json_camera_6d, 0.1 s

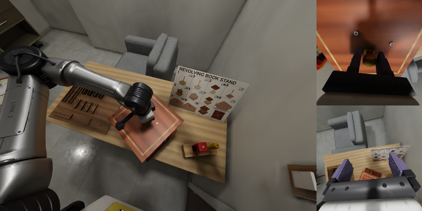R 117 -348 221, 19 -20 96, 95 27 -14, 94. L -60 55 499, 0 45 89, -51 -76 39, 39. Base. Head 17 63. Camera 766, 0 -45 -89
{"right": {"position": [0.117, -0.348, 0.221], "rotation": [0.232, -0.943, -0.239, 0.954, 0.269, -0.135], "gripper": 0.094}, "left": {"position": [-0.060, 0.055, 0.499], "rotation": [-0.858, 0.458, -0.231, -0.514, -0.765, 0.389], "gripper": 0.039}, "base": [0.000, 0.000, 0.000], "head": [0.302, 1.101]}

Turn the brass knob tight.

{"right": {"position": [0.117, -0.349, 0.221], "rotation": [0.232, -0.943, -0.239, 0.954, 0.269, -0.135], "gripper": 0.094}, "left": {"position": [-0.060, 0.055, 0.499], "rotation": [-0.553, 0.743, -0.376, -0.833, -0.493, 0.251], "gripper": 0.039}, "base": [0.000, 0.000, 0.000], "head": [0.303, 1.101]}
